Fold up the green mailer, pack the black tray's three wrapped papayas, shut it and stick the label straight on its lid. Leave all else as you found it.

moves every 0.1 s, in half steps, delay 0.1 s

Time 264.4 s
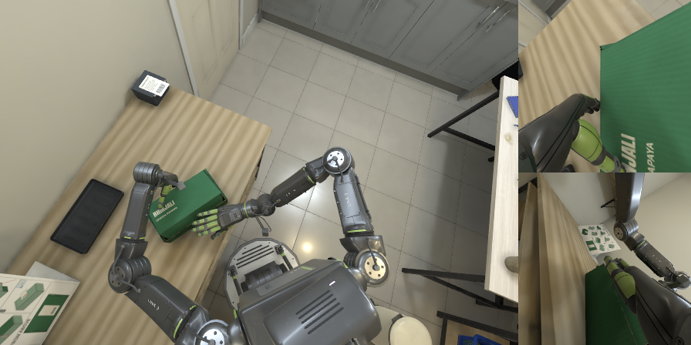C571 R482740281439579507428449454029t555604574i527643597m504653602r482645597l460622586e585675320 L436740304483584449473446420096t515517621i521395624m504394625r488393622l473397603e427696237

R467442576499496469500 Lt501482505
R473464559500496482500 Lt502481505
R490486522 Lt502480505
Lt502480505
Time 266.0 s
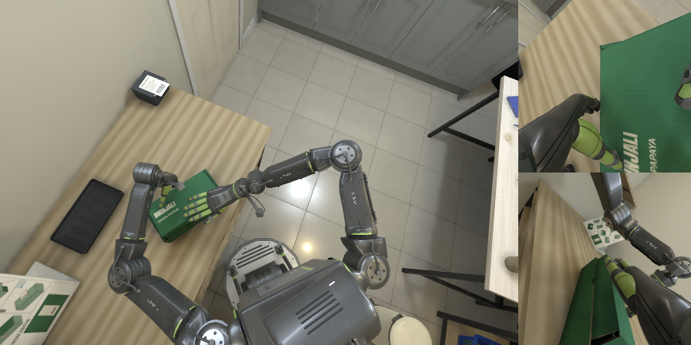C571 R478731293460592500418464455030t555604574i527643597m504653602r482645597l460623585e582662318 L436740304483584449473446420096t515509624i521395624m504394625r488393622l473397603e427696237

R502546499489504493500 L502500500t503488503
R506546493489504495500i500499501 L499468504
R506544491489504495500i499499502 L496428507t502492502
R507542489489504495500i498499502 L493406511t500504499
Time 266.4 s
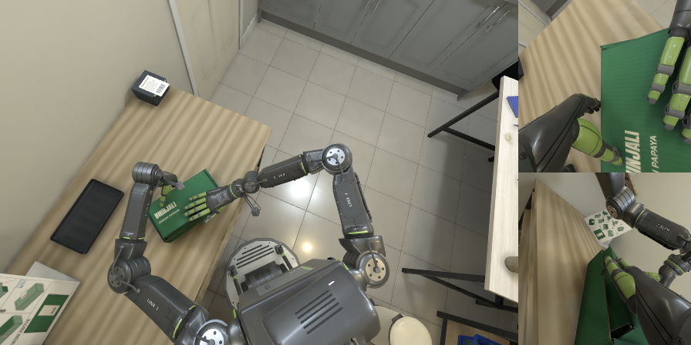C571 R478742293465594493415466460030t555604574i529645595m504653602r482645597l460623585e580671319 L435738305483584449473446420091t517501626i521395624m504394625r488393622l473397603e427695237

R507536489491504496500i497499502m500500499 L494402509t498512497
R506522493495502497500i498498503 L500404502t498512497
Rm500499501 L505412495
R503500497i499500500r500499501 L506444493
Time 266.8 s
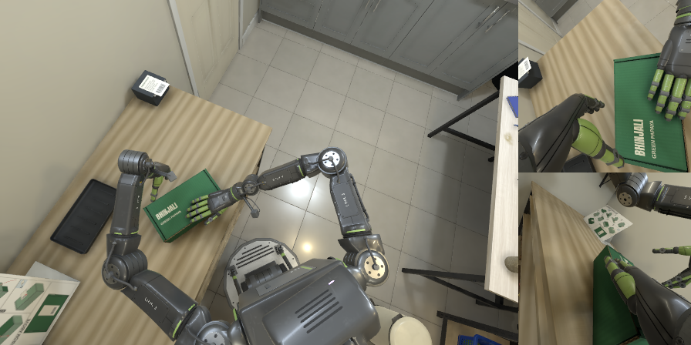C571 R479749291467594487414465464031t555604574i526644596m504655600r482646596l460623585e580678319 L434718307483585450473447419096t516509624i521395624m504394625r488393622l473397603e427686241

R505496497i500498502 L505478495
R509476498500502498500i500499501m501498503r500499502
R513454499500504498500i501500500m501498503
R515440499500504500500i501500500m501499501r500499501 L502498499
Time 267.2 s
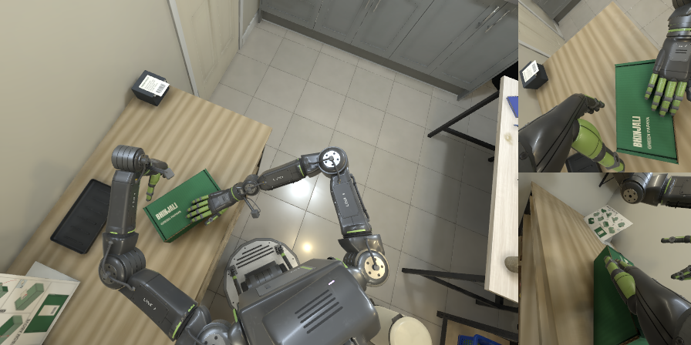C571 R479747291468594487413465465030t555604574i526643597m504654601r482645597l460623585e581676319 L434711306483585450473447419096t515512623i521395624m504394625r488393622l473397603e428682242

R515442497500504500500i501500500r500501498
R509462498m500500499r500501498
Rr500500499
hold
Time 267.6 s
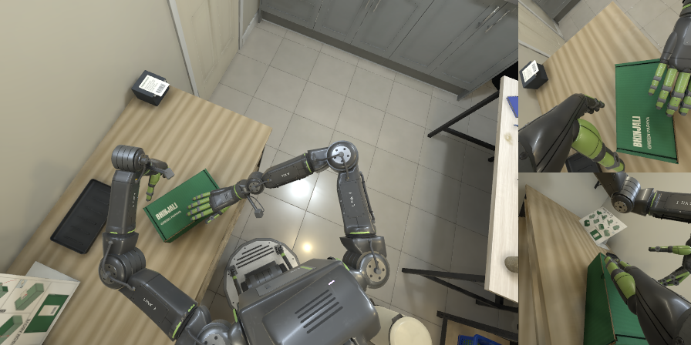C571 R482737291468594488412465467029t555604574i527643597m505653602r482645596l460623585e583665319 L434711306483585450473447419096t515512623i521395624m504394625r488393622l473397603e428682242

hold
hold
hold
R505496497
R505496497
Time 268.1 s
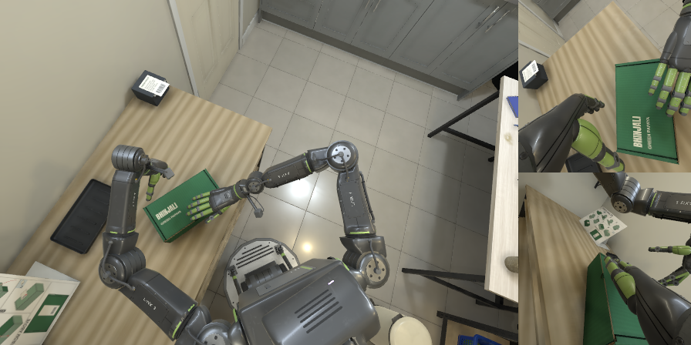C571 R481737291468594488412466467029t555604574i527644597m505653602r482644597l460623585e583665319 L434711306483585450473447419096t515512623i521395624m504394625r488393622l473397603e428682242

hold
hold
R542494521 L457480492513508497500
R581492540 L412464483526514494500
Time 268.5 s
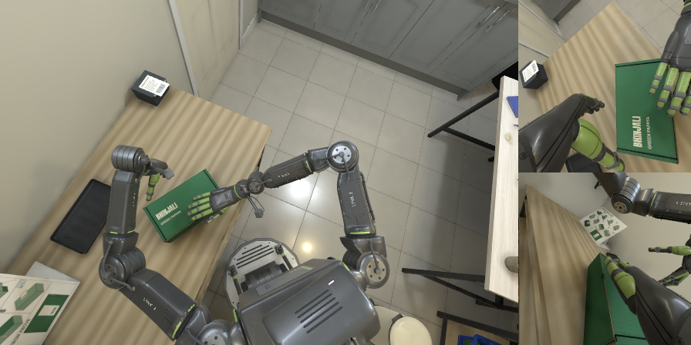C571 R485736292468594488412466467030t555604574i527644597m505653602r482644597l460623585e586665319 L431710306483587453471450419096t515512623i521395624m504394625r488393622l473397603e426682240

R597490550e616524503 L391460474534516494500
R597490548500498500500e608532495 L393468468538516495500
R597492550e608528487 L392480463539510499500
R595492550 L392490460538500503500
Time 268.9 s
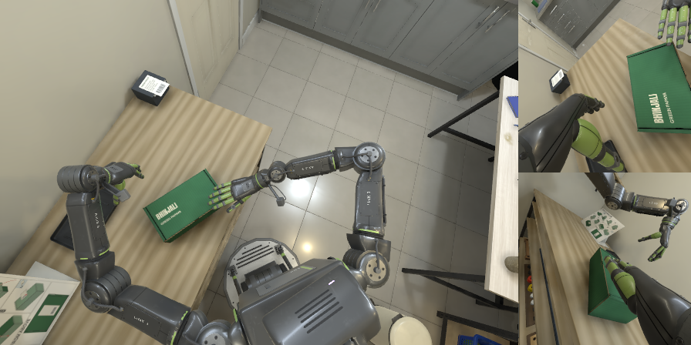C571 R503735302467594488412465466030t555604574i527644597m505653602r482644597l460623585e605668319 L410704302483596477461472413096t515512623i521395624m504394625r488393622l473397603e420681229

R593492549 L396504452535486508500
R588492546 L406514446530474513500
R555494528 L425520443523464516500
R520498509 L444526441519458517500
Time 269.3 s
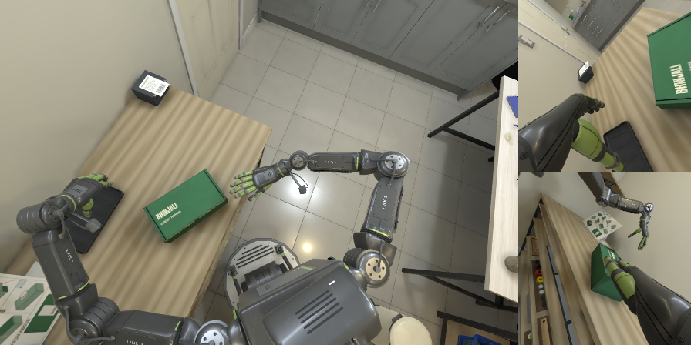C571 R522733312467594488412465467029t555604574i527644597m505653602r482644597l460623585e627673313 L386707291476597498478493403096t515512623i521395624m504394625r488393622l473397603e414685204

L469532441512454517500
R500498500 L495534445508456516500
R502498499500498500500 L517522463505470512500e508520449
L527506480504482509500e510558492
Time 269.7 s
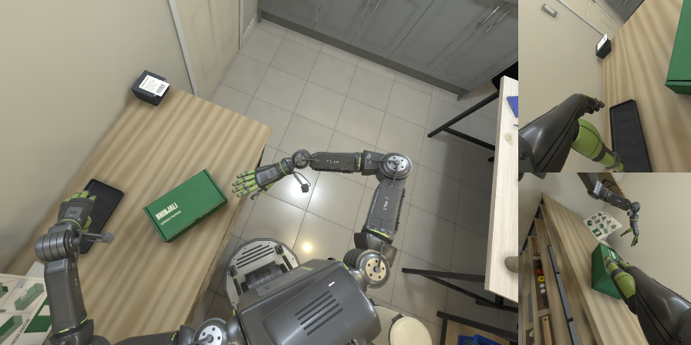C571 R522733312468594488413466466029t555604574i527644597m505653602r482644597l460623585e627673313 L382713280465594497507500400096t515512623i521395624m504394625r488393622l473397603e415685186

L531500493502486507500e517594525
L522502485503482505500e528614538
L516506475501482504500e533602535
L525506475501480504500e534586537
